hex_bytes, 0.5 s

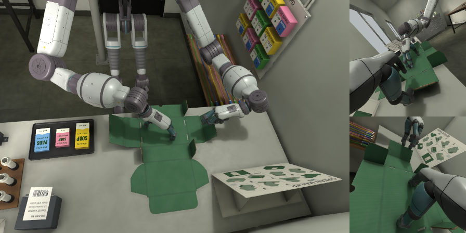R 83 984 485, 2 100 -2, 94 -3 -35, 119, tips 21 -12 151, 30 129 154, 6 130 154. L 331 923 516, -34 93 -12, 89 36 28, 34, tips 23 -21 141, 23 -98 144, 8 -54 93. Base. Camera 1005, 14 86 50, 99 -16 0

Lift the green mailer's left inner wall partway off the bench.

8008008008008008000108008008008008008008008008007ADA2182B80A7F27EFB5F8018108108008008008008008008007FF7FD
